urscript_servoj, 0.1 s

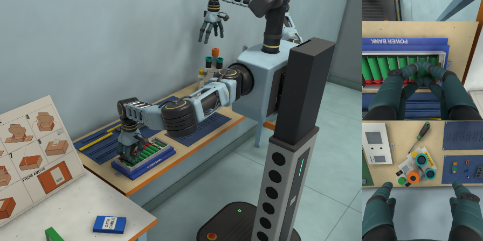R joints 123 45 -106 82 -68 101 126, 509 -259 317, 0 1 -100, 0 100 1, 112, tips 19 -66 131, 19 66 131, -19 66 131, -19 -66 131. L joints 86 101 -105 117 -99 72 107, 329 455 41, 0 1 -100, 0 100 1, 0, tips 18 5 131, 19 -6 132, -19 -4 130, -19 8 131. Torso joints 635. Base. Camera -563 1216 901, 56 -66 -51, -75 -66 3
servoj([2.1406, 0.7808, -1.8442, 1.4273, -1.1937, 1.7613, 2.1986]) # right
rq_move(0) # right
set_thumb([0.019, -0.066, 0.131]) # right
set_index([0.019, 0.066, 0.131]) # right
set_middle([-0.019, 0.066, 0.131]) # right
set_ring([-0.019, -0.066, 0.131]) # right
servoj([1.4984, 1.7647, -1.8357, 2.0337, -1.7203, 1.2644, 1.8623]) # left
rq_move(255) # left
set_thumb([0.018, 0.005, 0.131]) # left
set_index([0.019, -0.006, 0.132]) # left
set_middle([-0.019, -0.004, 0.130]) # left
set_ring([-0.019, 0.008, 0.131]) # left
set_torso([0.635])
set_base([0.000, 0.000, 0.0000])

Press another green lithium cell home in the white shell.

servoj([2.1415, 0.7767, -1.8435, 1.4210, -1.1925, 1.7645, 2.1969]) # right
servoj([1.5022, 1.7763, -1.8190, 2.0462, -1.7076, 1.2834, 1.8619]) # left
set_thumb([0.018, -0.002, 0.129]) # left
set_index([0.019, 0.005, 0.127]) # left
set_middle([-0.019, 0.003, 0.127]) # left
set_ring([-0.019, -0.001, 0.128]) # left
set_torso([0.634])
set_base([0.000, 0.000, -0.0004])
